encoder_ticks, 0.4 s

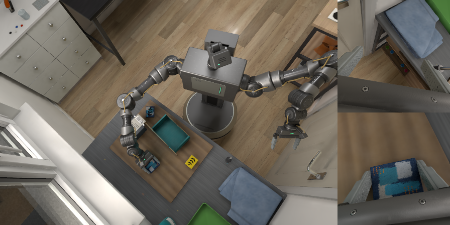R joints 89 35 -92 69 -50 20 -114, 706 -193 34, 29 60 -74, 91 -42 0, 83. L joints 36 130 -17 144 -50 2 -16, 359 492 241, 67 12 -73, 35 -92 16, 110. Torso joints 640. Base. Camera 687 138 1478, -24 -24 -94, -35 93 -14
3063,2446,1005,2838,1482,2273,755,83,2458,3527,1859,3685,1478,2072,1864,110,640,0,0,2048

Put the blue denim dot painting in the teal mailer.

3106,2462,1034,2890,1446,2243,828,77,2459,3527,1858,3686,1478,2073,1863,110,640,0,0,2048
